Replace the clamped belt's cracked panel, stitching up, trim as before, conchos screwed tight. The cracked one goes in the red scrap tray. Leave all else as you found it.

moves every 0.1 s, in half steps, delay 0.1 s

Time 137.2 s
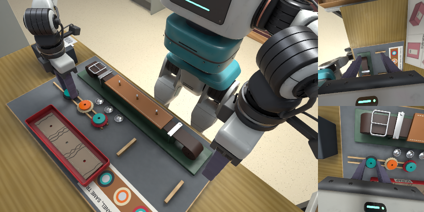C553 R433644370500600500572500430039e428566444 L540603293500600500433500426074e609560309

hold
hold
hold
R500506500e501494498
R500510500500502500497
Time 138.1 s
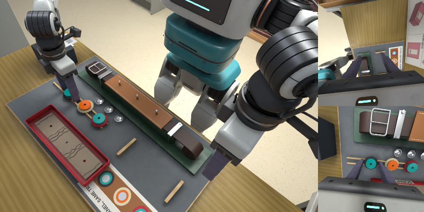C553 R433646370500600500571500430058e428566444 L540603293500600500433500426074e609560309

R500500500500500500497
hold
R500500500500500500497
hold
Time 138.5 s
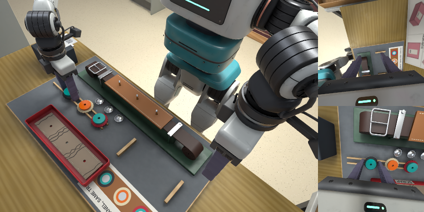C553 R433646370500600500571500430052e428566444 L540603293500600500433500426074e609560309

R500500500500500500497
hold
R500500500500500500497
hold
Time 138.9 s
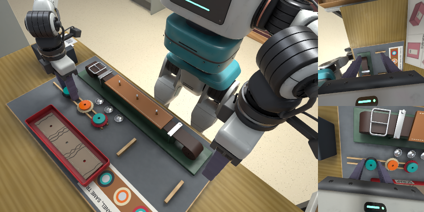C553 R433646370500600500571500430047e428566444 L540603293500600500433500426074e609560309

R500498500500500500497
hold
R500500500500500500497
hold
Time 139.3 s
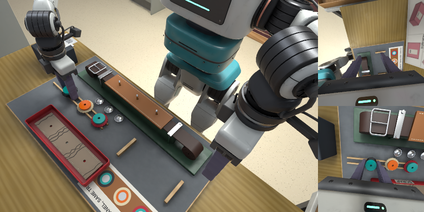C553 R433645370500600500571500430041e428566444 L540603293500600500433500426074e609560309

R500500500500500500497
hold
hold
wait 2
R500486500
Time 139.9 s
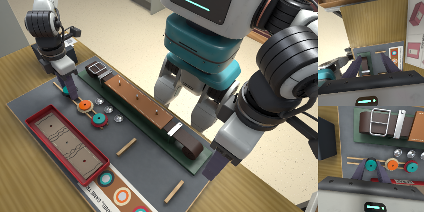C553 R433645370500600500571500430039e428566444 L540603293500600500433500426074e609560309

R500466500
R500438500
R503418499
R521408501
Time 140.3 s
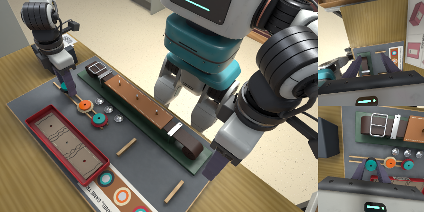C553 R433638370500600500571500430039e428563445 L540603293500600500433500426074e609560309

R544416501500498500500
R574444500
R598476501503498499500
R608496502503496499500e512482472
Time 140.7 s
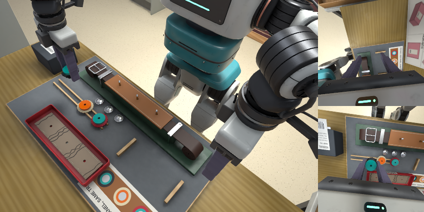C553 R443621370500600499572500430039e430556444 L540603293500600500433500426074e609560309

R609500501e514480469
R608500502
R599502502498498499500
R570508500
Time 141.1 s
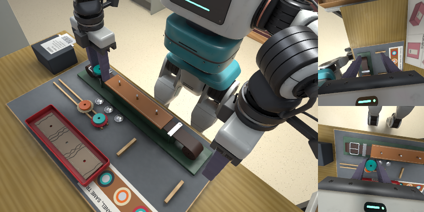C553 R466621370499600500573501432039e433552437 L540603293500600500433500426074e609560309

R537510501501498498500
R516508500
R507506500
hold
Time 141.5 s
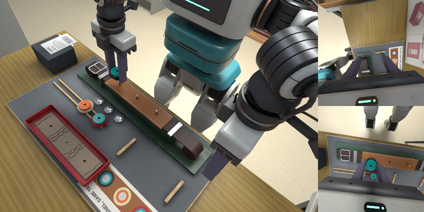C553 R477622370500600500574501433039e435552432 L540603293500600500433500426074e609560309

hold
R500500500
hold
R500502500
R500508500
R502514501
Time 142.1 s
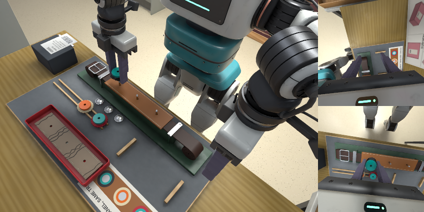C553 R477623370500600500574500433039e435552432 L540603293500600500433500426074e609560309

R502520501
R500522500
R500522500
R500522500
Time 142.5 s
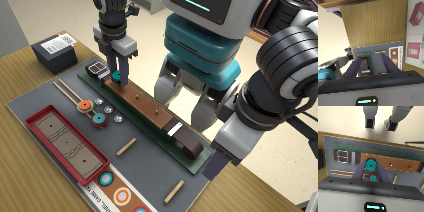C553 R477627371500600500574500433039e434554432 L540603293500600500433500426074e609560309

R500520500
R500514500
R500508500
hold
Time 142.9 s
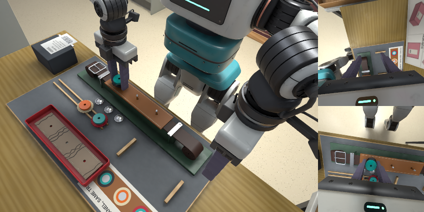C553 R477631371500600500574500433039e434556431 L540603293500600500433500426074e609560309

hold
hold
R500500500500500500526
hold
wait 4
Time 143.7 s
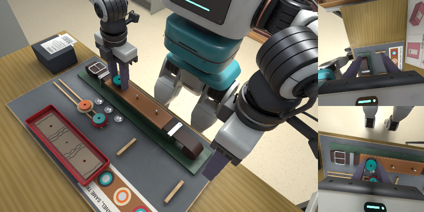C553 R477631371500600500574500433039e434556431 L540603293500600500433500426074e609560309

hold
hold
R500492500
R500476500
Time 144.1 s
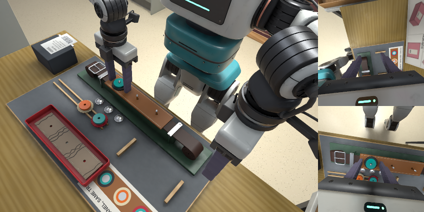C553 R477631371500600500574500433065e434556431 L540603293500600500433500426074e609560309

R489462496500500500475
R472454488
R446466477e498488511
R419496468e494500513
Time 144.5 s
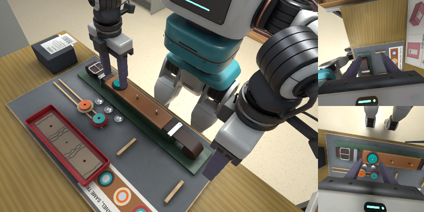C553 R473623369500600500574500433065e434554432 L540603293500600500433500426074e609560309

R421536469
R449576481
R478584489
R493562496
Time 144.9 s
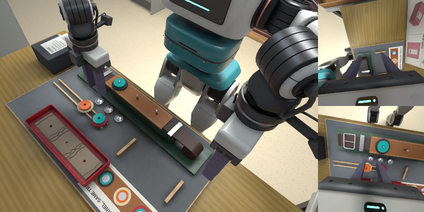C553 R459633363501600501574500433040e433558433 L540603293500600500433500426074e609560309

R500534500
R500518500
R500508500
R500502500
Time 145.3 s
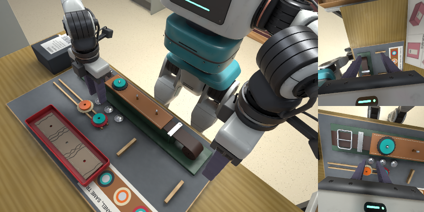C553 R459640363500600500574500433040e433562432 L540603293500600500433500426074e609560309

hold
hold
hold
R500514500
R500530500
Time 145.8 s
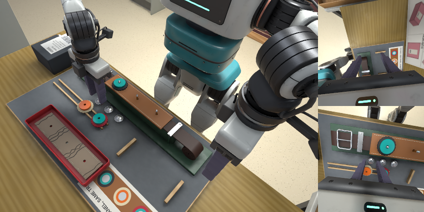C553 R459640363500600500574500433040e432562432 L540603293500600500433500426074e609560309

R500534500
R502526501
R502514501
hold
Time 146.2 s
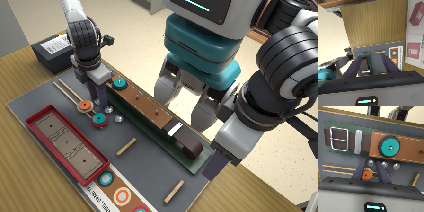C553 R459647363500600500574500433040e432566432 L540603293500600500433500426074e609560309

hold
R500500500500500500479
hold
hold
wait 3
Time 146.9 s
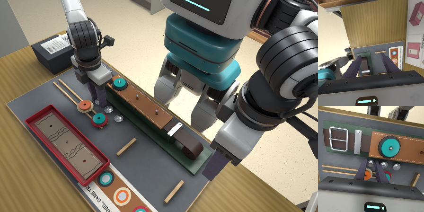C553 R459647363500600500574500433025e432566432 L540603293500600500433500426074e609560309

hold
hold
R500486500
R498470499500498500500
R498454499498490499500
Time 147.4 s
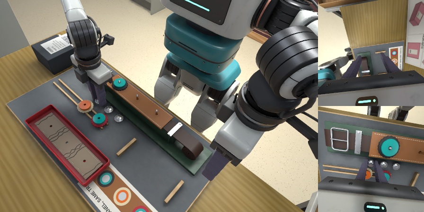C553 R459645363500600500574500433025e432565432 L540603293500600500433500426074e609560309

R500444500500482500500
R502440501500472500500
R502438501500464500500
R503442502500462500500e504468505
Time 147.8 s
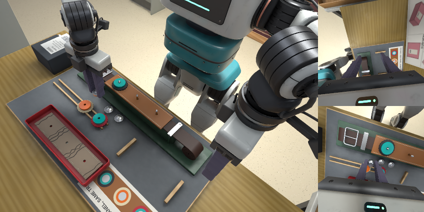C553 R459633363500600500584500446025e432561433 L540603293500600500433500426074e609560309

R510448503502462501500
R521458508502462501500
R531470511500462500500
R541482518501462498500
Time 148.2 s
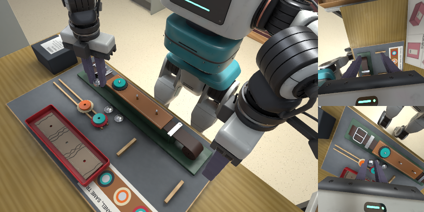C553 R462622364500600500596500473025e433555434 L540603293500600500433500426074e609560309

R549490520501462498500
R553496520500462500500
R551502519500464500500
R536510514500476500500
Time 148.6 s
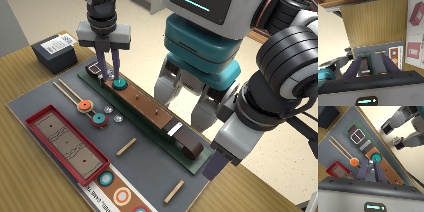C553 R473621369500600500600500502025e434554433 L540603293500600500433500426074e609560309

R518516509501490498500
R507514504501496498500
R503508502
hold
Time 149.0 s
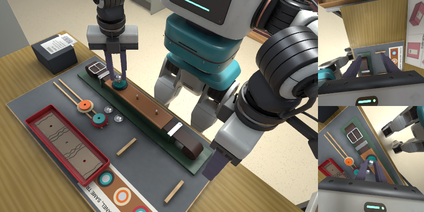C553 R477623370500600500599500510025e434555432 L540603293500600500433500426074e609560309

hold
hold
R500506500
R502512501
R502516501
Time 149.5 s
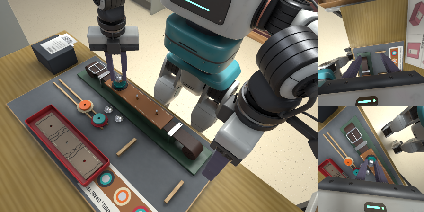C553 R477624371500600500599500510025e434555432 L540603293500600500433500426074e609560309

R500514500500508500500
R498510499500544500500e500496500
R500504500500584500500e502488501
R500502500500604500500
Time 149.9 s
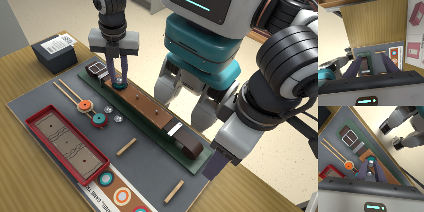C553 R477627371500600500599500488025e434556432 L540603293500600500433500426074e609560309

R500500500500608500500
R500502500500608500500e503484502
R501502498500608500500
R501502498500610500500
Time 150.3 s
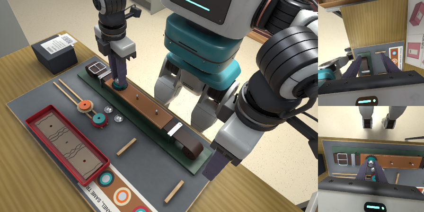C553 R477627371500600500560500420025e434553432 L540603293500600500433500426074e610560309

R501500498500610500500
R500502500500608500500e506480501
R500502500500608500500
R498502499500608500500
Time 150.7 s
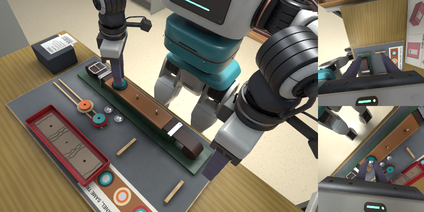C553 R477627370500600500482500402025e435550432 L540603293500600500433500426074e609560309

R498502499500608500500
R498502499499608502500
R498502499500608500500e508480498
R498502499500608500500
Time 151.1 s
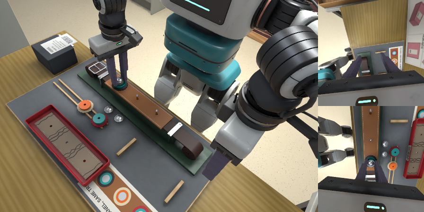C553 R477627370500600500416500445025e436547432 L540603293500600500433500426074e609560309

R498502499502608501500
R498502499502608501500
R500502500500608500500e513476498
R500502500499608502500
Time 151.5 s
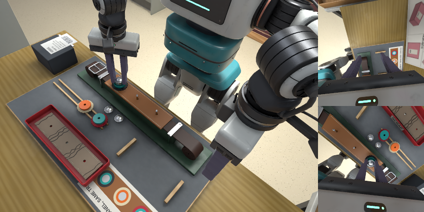C553 R477627370500600500405500533025e439541432 L540603293500600500433500426074e609560309

R500502500500610500500
R500502500502608501500
R500500500502608501500
R500502500500608500500e515474498
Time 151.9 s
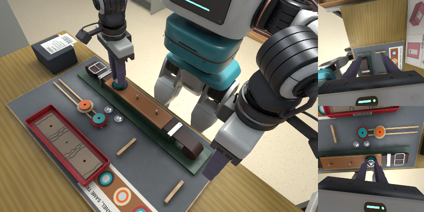C553 R477627370500600500450500586025e440538432 L540603293500600500433500426074e609560309

R500502500502608501500
R500502500502608501500
R500502500500602500500
R500502500500564500500
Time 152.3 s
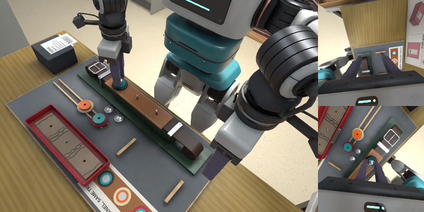C553 R477627370500600500528500596025e444532432 L540603293500600500433500426074e609560309

hold
hold
hold
R500502500500500500510
hold
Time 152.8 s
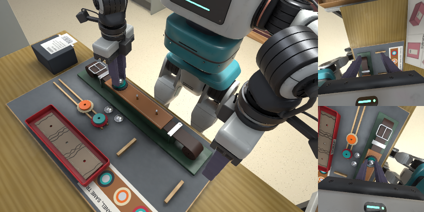C553 R477627371500600500546500589025e445530432 L540603293500600500433500426074e609560309

hold
hold
R500500500500474500500
R500498500500430500500
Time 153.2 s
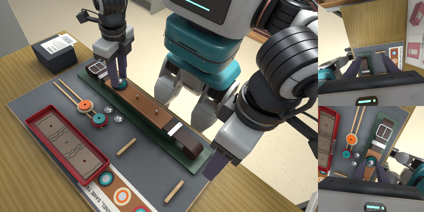C553 R477627371500600500544500590035e445531432 L540603293500600500433500426074e609560309

R500498500500400500500e486522501
R500500500500390500500
R498500499500388500500
R500500500500388500500
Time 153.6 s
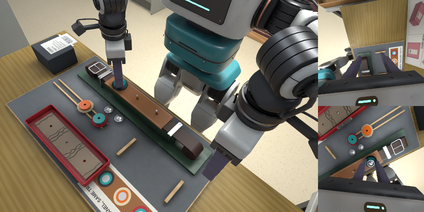C553 R477627371500600500472500596035e442535432 L540603293500600500433500426074e609560309

R500500500500390500500e490520501
R500500500500390500500
R500500500500388500500
R500500500500388500500
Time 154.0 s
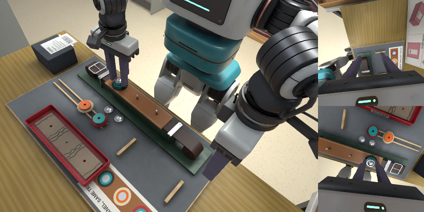C553 R477627371500600500410500544035e439540432 L540603293500600500433500426074e609560309

R500500500500390500500e493514500
R501500498500390500500
R501500498500388500500
R500500500500388500500
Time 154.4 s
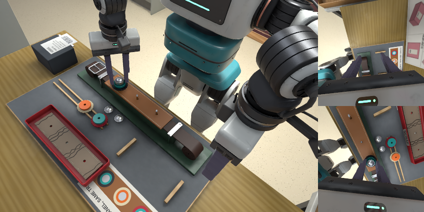C553 R477627370500600500412500453035e437546432 L540603293500600500433500426074e609560309

R500500500500390500500
R500500500500390500500e496514500
R500500500500388500500
R500500500500388500500
